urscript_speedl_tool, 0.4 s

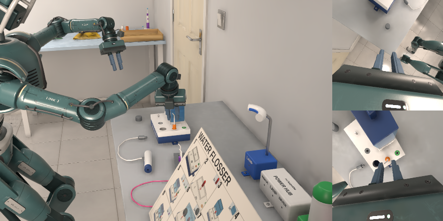R 20 586 1284, 10 95 31, 99 -6 -15, 23. L -229 487 1618, 24 89 -38, -84 0 -54, 21. Base. Camera 696, -1 40 92, 100 1 0

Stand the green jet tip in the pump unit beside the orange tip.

speedl(in_tool([-0.087, 0.015, -0.108, -0.02, 0.06, 0.11]), a=5) # right
rq_move(196) # right
speedl(in_tool([0.000, 0.000, 0.000, 0.00, 0.00, 0.00]), a=5) # left
rq_move(206) # left
set_base([0.000, 0.000, 0.000])
